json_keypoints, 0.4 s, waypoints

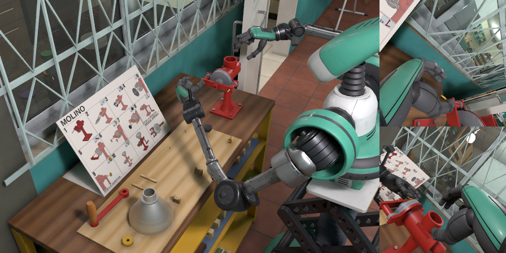R 517 -177 284, 46 39 -80, 61 52 60, 50, tips 15 15 124, 24 79 125, 6 80 125, -10 40 66, -21 39 59. L 626 -4 195, 12 -99 0, -98 -12 18, 47, tips 17 -17 124, 23 -80 125, 6 -80 125, -10 -40 66, -22 -39 59. Base. Camera -166 1081 1024, 47 -63 -62, -80 -60 0
{"right": {"points": [462.0, -224.2, 379.2, 496.1, -195.4, 262.4, 538.4, -159.3, 304.6], "thumb": [15.1, 14.5, 123.9], "index": [23.6, 79.0, 125.1], "middle": [6.2, 79.6, 124.8], "ring": [-9.9, 40.3, 66.4], "little": [-21.3, 39.2, 59.2]}, "left": {"points": [611.3, 114.8, 194.6, 593.5, -8.4, 200.8, 659.1, -0.1, 189.0], "thumb": [17.3, -17.4, 124.0], "index": [23.2, -79.6, 124.9], "middle": [5.9, -79.6, 124.9], "ring": [-9.7, -39.9, 66.0], "little": [-21.5, -39.4, 59.3]}, "base": [0.0, 0.0, 0.000]}

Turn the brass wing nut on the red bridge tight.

{"right": {"points": [461.1, -224.6, 379.5, 495.3, -195.9, 262.7, 537.7, -159.6, 305.1], "thumb": [15.3, 14.2, 124.0], "index": [23.6, 79.3, 125.1], "middle": [6.2, 79.8, 124.9], "ring": [-9.9, 40.4, 66.6], "little": [-21.1, 39.2, 59.0]}, "left": {"points": [608.2, 113.3, 189.5, 583.7, -10.7, 196.3, 662.2, -0.9, 182.4], "thumb": [10.3, -4.4, 124.0], "index": [23.2, -79.9, 124.9], "middle": [5.9, -79.7, 124.9], "ring": [-9.7, -40.0, 66.1], "little": [-21.4, -39.4, 59.3]}, "base": [-0.1, 0.0, 0.000]}
